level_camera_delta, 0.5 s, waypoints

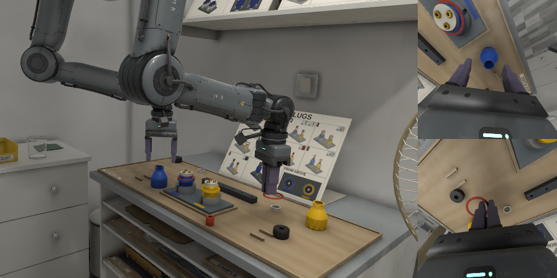R 174 300 875, 0 100 -1, -37 1 93, 8. L -137 293 1096, 1 100 1, -100 1 -2, 68. Base. Camera 398, 1 20 98, 100 -6 0

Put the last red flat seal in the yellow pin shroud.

R393489560501485500492 L496501503499493501500 B500500500
